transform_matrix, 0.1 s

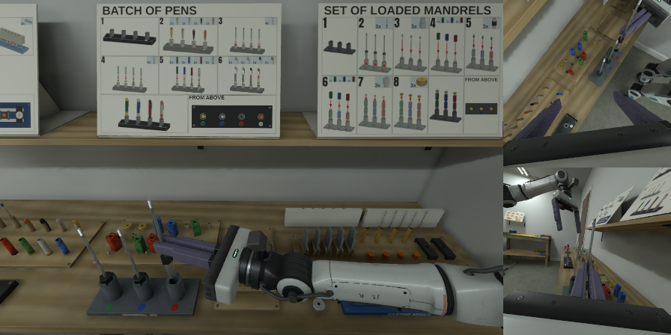R 445 202 1009, 20 98 -1, 98 -20 0, 5. L 399 483 1098, 25 -24 -94, -70 -72 0, 128. Base. Head 4 31. Camera 160 7 1367, 85 6 -52, 7 -100 0
right matrix: 0.000 0.981 0.196 0.445 0.006 -0.196 0.981 0.202 1.000 0.001 -0.005 1.009; gripper: 0.005
left matrix: 0.671 -0.698 0.249 0.399 -0.656 -0.716 -0.239 0.483 0.345 -0.003 -0.939 1.098; gripper: 0.128
base: 0.000 0.000 0.000
head: 0.072 0.542

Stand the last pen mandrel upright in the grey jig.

right matrix: 0.001 0.981 0.196 0.445 -0.002 -0.196 0.981 0.202 1.000 -0.001 0.002 0.998; gripper: 0.000
